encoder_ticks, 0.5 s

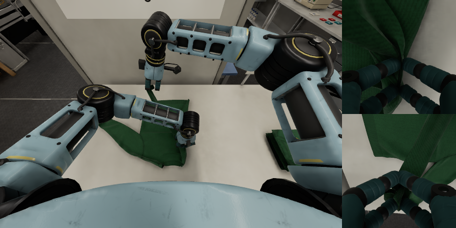R joints 101 9 -91 82 -84 79 75, 486 77 288, 14 20 -97, -99 4 -13, 0, tips 18 -5 131, 19 4 132, -19 8 130, -19 -8 130. L joints 75 3 -107 97 -107 75 18, 318 -69 49, 0 0 -100, 15 -99 0, 0, tips 19 10 129, 19 -6 127, -19 -8 128, -19 8 128. Torso joints 749. Base. Head 0 57. Camera 124 0 636, 54 0 -84, 0 -100 0
3197,2147,1008,2986,1092,2942,2906,0,18,-5,131,19,4,132,-19,8,130,-19,-8,130,2905,2079,826,3152,825,2898,2247,0,19,10,129,19,-6,127,-19,-8,128,-19,8,128,749,0,0,2048,2048,2700

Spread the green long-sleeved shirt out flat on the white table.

3203,2184,1009,3014,1101,2959,2902,0,19,20,115,19,-32,103,-19,-24,108,-19,25,107,2910,2055,828,3137,836,2900,2188,0,19,-9,119,19,20,111,-19,20,110,-19,-20,109,749,0,0,2048,2048,2700
